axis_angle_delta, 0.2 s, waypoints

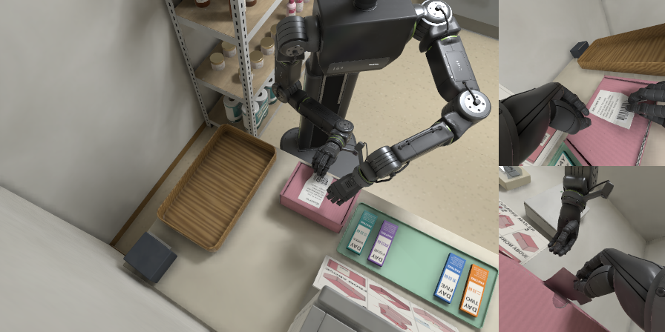R 429 -152 117, 75 -54 -37, 29 -23 93, 0, tips 13 36 104, 19 43 105, 3 44 105, -10 37 101, -23 40 91. L 510 -131 158, -15 -8 -99, -42 91 -1, 3, tips 12 -32 104, 17 -47 105, 4 -47 105, -10 -48 102, -23 -50 92. Base. Camera 898 -355 1162, -45 -3 -89, 8 99 -7

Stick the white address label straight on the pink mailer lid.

right position: -0.1 0.1 -0.4; rotation: 0.57 0.82 -0.02 1.9; thumb: 0.1 1.0 -0.3; index: -0.2 -0.8 -0.3; middle: 0.0 -0.5 -0.2; little: 0.0 0.0 0.0
left position: 0.0 0.0 0.0; gripper: 0.3; thumb: 0.0 0.0 0.0; index: 0.0 -0.1 0.0; middle: 0.0 0.0 0.0; ring: 0.0 0.0 0.0; little: 0.0 -0.1 0.0
base: 0.0 0.0 0.0
